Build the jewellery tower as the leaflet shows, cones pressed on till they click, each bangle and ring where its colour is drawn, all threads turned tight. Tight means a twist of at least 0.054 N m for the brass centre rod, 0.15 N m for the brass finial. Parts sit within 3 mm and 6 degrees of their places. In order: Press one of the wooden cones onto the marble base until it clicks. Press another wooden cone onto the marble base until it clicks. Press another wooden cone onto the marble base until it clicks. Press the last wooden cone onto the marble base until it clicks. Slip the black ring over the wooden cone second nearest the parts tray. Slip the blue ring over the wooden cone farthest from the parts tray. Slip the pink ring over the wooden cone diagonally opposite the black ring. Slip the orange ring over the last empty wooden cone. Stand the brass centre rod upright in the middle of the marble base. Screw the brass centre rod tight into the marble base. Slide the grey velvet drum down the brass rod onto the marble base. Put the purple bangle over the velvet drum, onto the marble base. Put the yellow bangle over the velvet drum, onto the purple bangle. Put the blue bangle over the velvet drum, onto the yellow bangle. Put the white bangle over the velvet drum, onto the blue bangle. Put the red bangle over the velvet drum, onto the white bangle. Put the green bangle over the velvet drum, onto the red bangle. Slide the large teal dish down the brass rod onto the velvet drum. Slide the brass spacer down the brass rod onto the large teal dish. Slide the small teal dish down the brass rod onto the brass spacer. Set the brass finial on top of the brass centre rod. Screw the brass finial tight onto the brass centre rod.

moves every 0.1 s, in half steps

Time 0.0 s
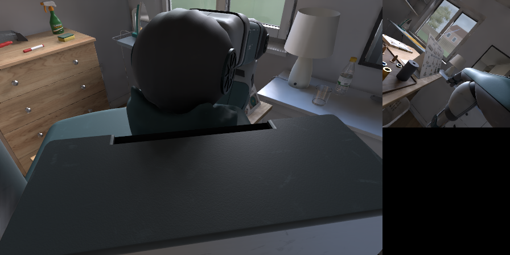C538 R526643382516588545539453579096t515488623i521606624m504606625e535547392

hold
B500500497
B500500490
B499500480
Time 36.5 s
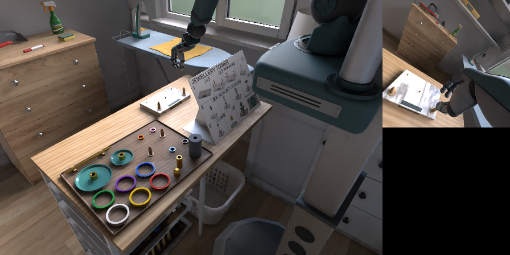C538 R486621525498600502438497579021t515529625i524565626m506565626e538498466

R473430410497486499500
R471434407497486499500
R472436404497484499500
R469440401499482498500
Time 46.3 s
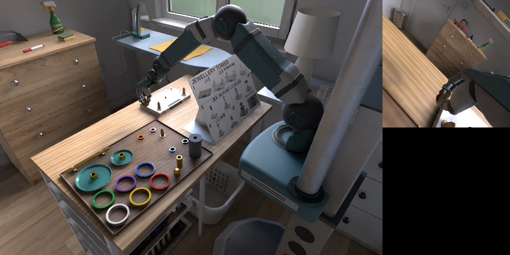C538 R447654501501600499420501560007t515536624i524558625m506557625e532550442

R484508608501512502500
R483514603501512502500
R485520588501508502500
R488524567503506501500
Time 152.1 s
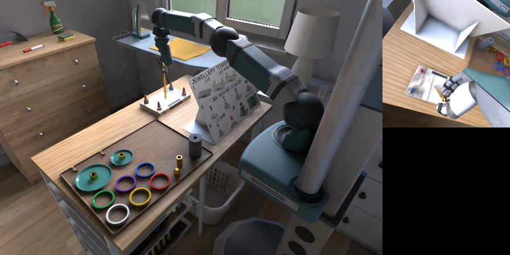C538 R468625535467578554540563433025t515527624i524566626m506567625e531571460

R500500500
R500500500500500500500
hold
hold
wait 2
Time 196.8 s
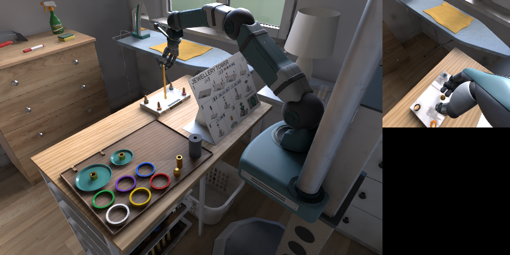C538 R468626535453582468532550580025t515527624i524567625m507567625e542556458

R491496501540390481500
R489498498540390477500
R488498496539390472500
R488498493537392469500
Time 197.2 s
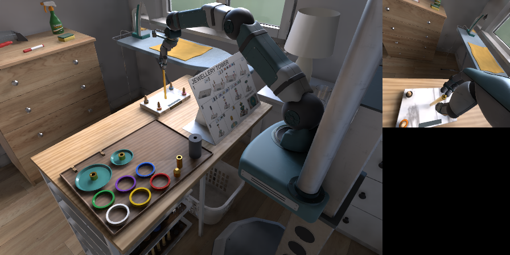C538 R468626535493596472466524591025t515527624i524567625m507567625e541556457

R490498492535392466500
R489500490530390462500
R491502489526388459500
R492504488523388459500
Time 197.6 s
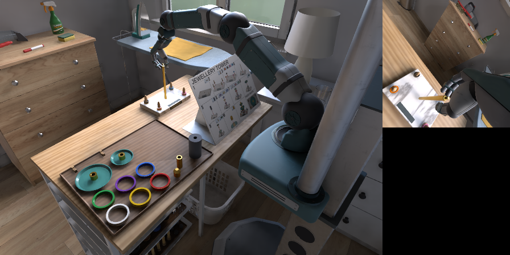C538 R467626535530595504415525546025t515527624i524567625m507567625e537559457

R497502488521388458500
R501504490515386457500
R502504492511386457500
R505504492507386460500
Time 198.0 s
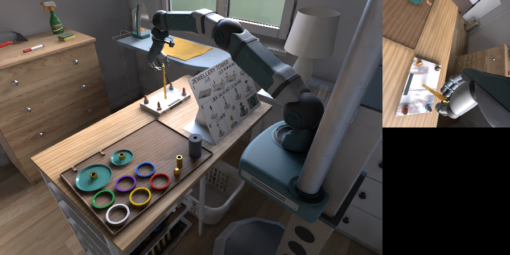C538 R467626534536582544416550477025t515527624i524567625m507567625e533564457

R507502496502386463500
R509500499499386465500
R508502502498386471500
R509500503497388476500
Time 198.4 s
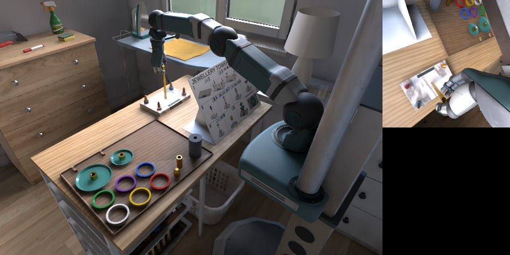C538 R467626534509575566472565430025t515527624i524567625m507567625e530570458

R511500502497396481500
R509500503496408486500
R507500503496426491500
R505498504498444494500
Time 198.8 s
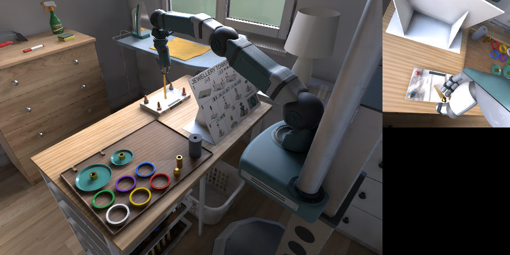C538 R468626535474577558529564428025t515527624i524567625m507567625e531570459

R504500502498466497500
R501500502499484498500
R498500501500496500500
hold
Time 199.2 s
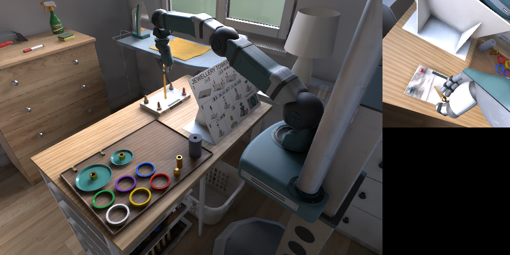C538 R468626535466578553541563434025t515527624i524567625m507567625e532570460

hold
Rt500504500i500495500m500495500
hold
Rt500504500i500494500m500495500
Rt500504500i500494500m500500499
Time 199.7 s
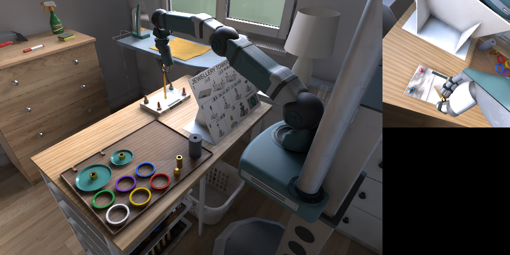C538 R468626535467578553541563434017t515530624i524562626m507563626e532570460

R500500500t500504500i500494500
Rt500504500i500499500m500501500
Rt499500500i499497499m500500501
Rt500507498i499495498m500496499
Rt501513495i498491497m499493497
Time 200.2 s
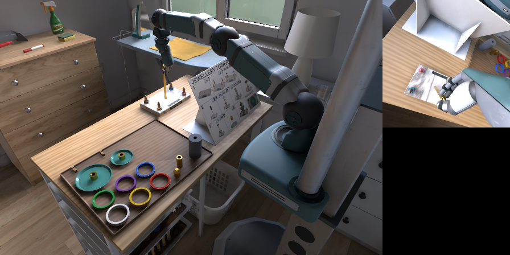C538 R468626535467578553540563433013t515533624i524559626m507564626e532570460

Rt501512496
R499500498501508502500
R497498499501522502500t501511497
R496498498502542503500
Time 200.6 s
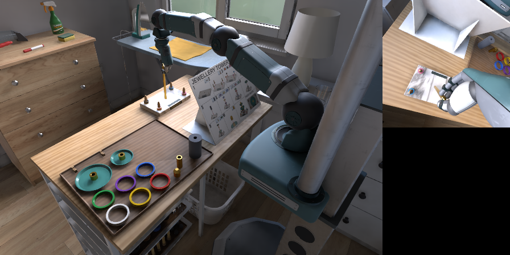C538 R468626535470578555536563431011t515534624i524557625m506562624e531571460

R493500497502560506500
R493500497505578511500t502513495i498492497m501494498
R493500497505594516500t503515495i498491497m500493498
R493500497504604521500t504517494
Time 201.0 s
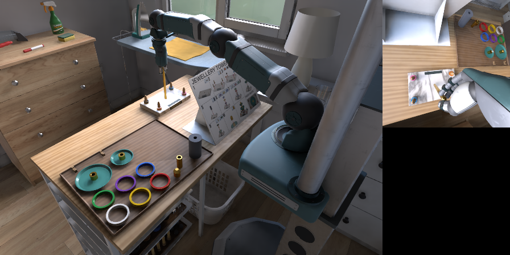C538 R468626534498575566491565425010t512534624i524556625m506563624e530571459

R492500498505608526500
R492498498502610529500
R490496499501610535500m501493497
R491496501499610539500
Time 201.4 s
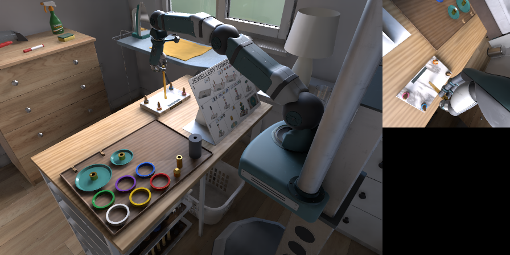C538 R468626534531578554430557458005t511537623i524552624m505561624e532567458

R492494503498608544500
R494494506495608548500t504513496m500491497
R497494509490608551500
R499496510486606552500
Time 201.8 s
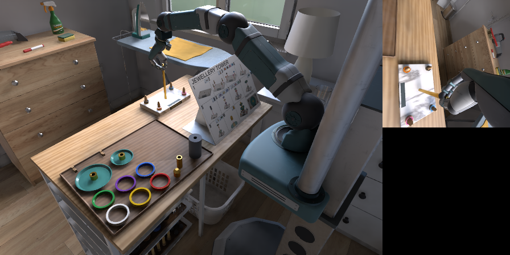C538 R467626534534592522407529523000t513540622i522548622m506561625e537557455

R503498512481604552500t504513495i500499500
R506498510478596547500
R506500510477584541500
R505502508478568533500
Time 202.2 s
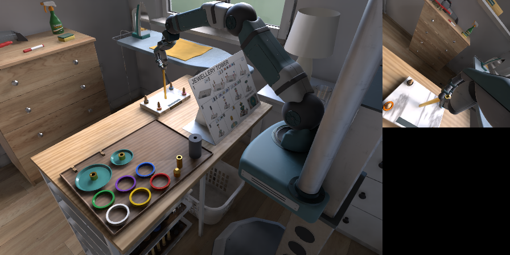C538 R467626534506600492436510576000t512540622i522546622m506560624e542551454

R504502507482550524500
R504502507487532513500
R503502505494514506500
Rt506514495i500502501m500491497
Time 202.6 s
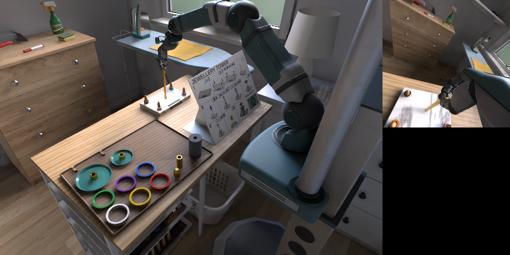C538 R467626534491598483456511589000t511540622i522547622m506561624e543550454

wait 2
Rt503507498i500501500m500495498
Rt500499500i500499500m500499500
Rt500498500i500502500m500502500
Rt500496500i501505500m500505500
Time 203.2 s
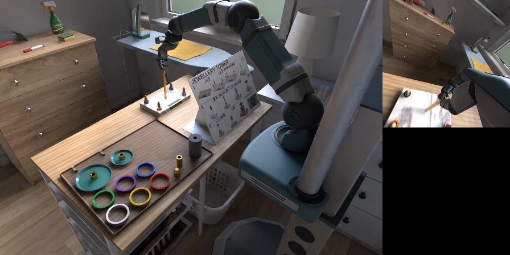C538 R467626534491598483456511589001t511538623i522546622m506562625e543550454

Rt502491500i502515501m500509500
R503500505t503490501i502519502m500508500
Rt503492502i502521503m500502501
Rt502496501i499512502m500498500
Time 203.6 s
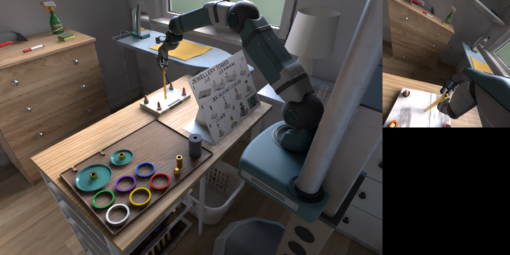C538 R468627535491598483456511589024t513529623i525565624m506570625e543550454

R499500498502492496500t502498501i499503502
R496500498508478490500i499498500m500498500
R495500496514460481500i500497500
R494500494520444475500
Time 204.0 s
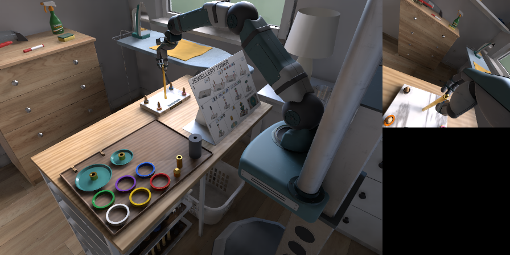C538 R467627535500599488444510582026t515527624i524568625m506567625e542551454

R495500496524434470500
R495500496525430469500
R497500495525436472500
R497500492519450478500
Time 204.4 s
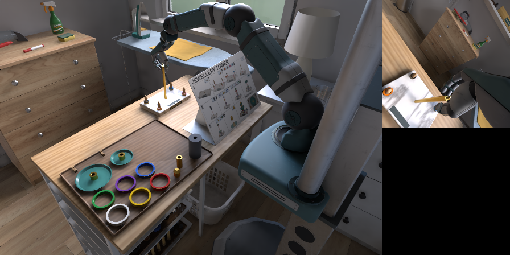C538 R467627535521597511414513550025t515527624i524567625m506567625e540552453

R498500494513468487500
R499500498506486494500
hold
hold
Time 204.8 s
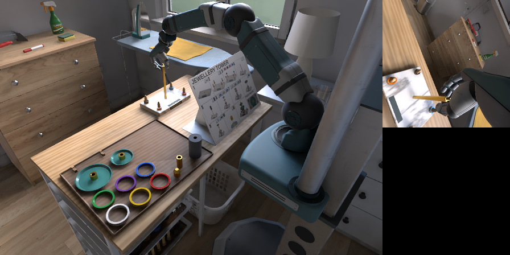C538 R467627534524595520409516538025t515527624i524567625m506567625e540551453

Rt500505500i500496500m500495500
hold
R501502502t500505500i500495500m500495500
Rt500505500i500495500m500495500
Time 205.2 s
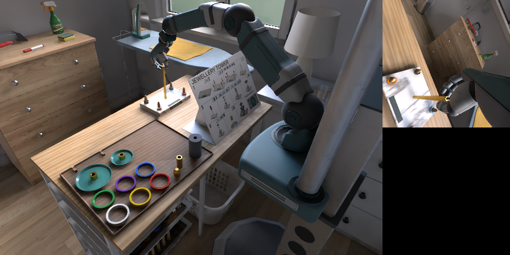C538 R467627534524595520409516538015t515532624i524562625m506561625e540552453

Rt500504500i500495500m500495500
Rt500504500i500495500m500495500
Rt500505500i500495500m500495500
Rt500505500i500495500m500497500
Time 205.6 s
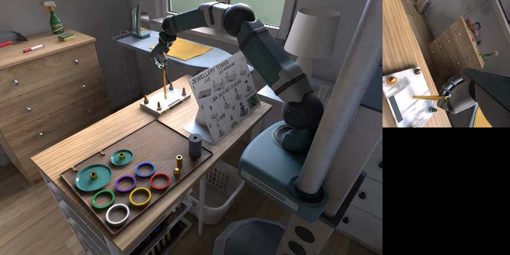C538 R467627535524595520409515538006t515535625i524557626m506557626e540552453

Rt500501500i500498500m500499500
R502500499t501510496i499496498m500495497
Rt502520492i498492496m499490495
Rt503526488i497488495m499487493
R500498500498502501500
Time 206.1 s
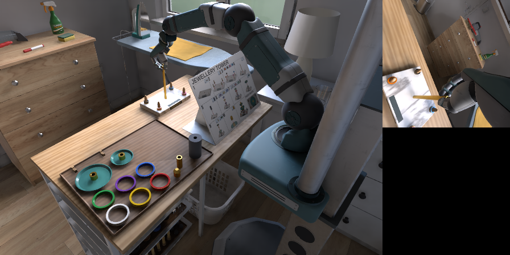C538 R467627534524595520409515538002t516538624i524555625m506556625e540551453

R501498502494514506500t501517493i498492497m499490495
R502498503490526511500t501516494
R503498505485540517500
R504498507482548521500m500491496
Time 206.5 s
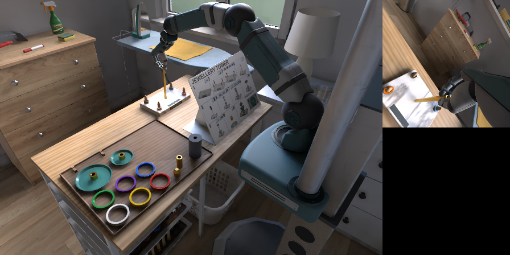C538 R467627535518598507418512556002t514538624i524555625m505555625e541552453

R504498507481552522500
R506498506480554525500
R506500506480554525500
R506500506481552522500t504519493i498492497
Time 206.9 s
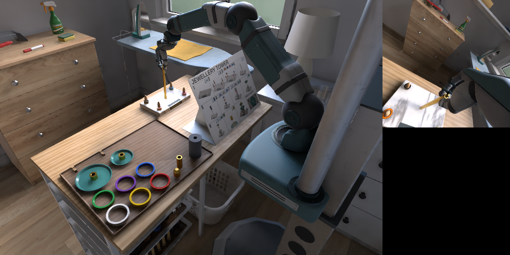C538 R467627535501599489443509581002t513538624i524554625m506555625e542551454

R505500504483544518500t505521492i498491497m500489495
R504500502486536516500t505524490i497490496m500488494
R503500501492522510500t506525489
Ri497490495
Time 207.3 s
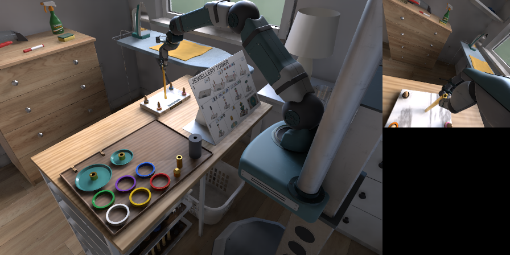C538 R468627535488598482460512591002t513538624i524555625m507556625e543550454

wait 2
Rt503513496i498494498m499493497
Rt499500500i499500500m499500500
Rt500498500i500502500m500502500
Rt500496500i500504500m500505500
Rt502490500i501511500m501511500
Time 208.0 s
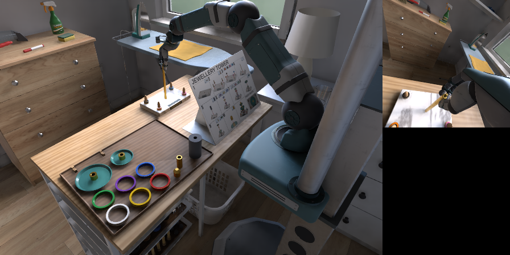C538 R468627535488598482460512591007t512535624i524558625m506558625e544550454

Rt502477500i500523499m500521500
Rt502475500i499524500m500523500
Rt501482500i499518500m500517500
Rt501492500
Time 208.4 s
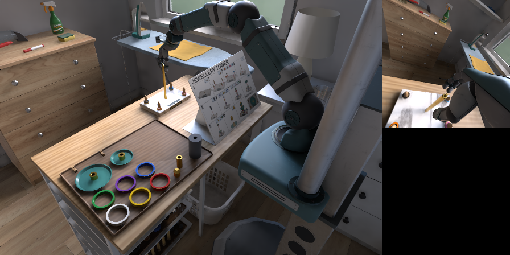C538 R468627535488598482460512591056t514511624i524583625m507582625e543550454

Ri500502500
hold
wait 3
R500498500
R500492500e500490500
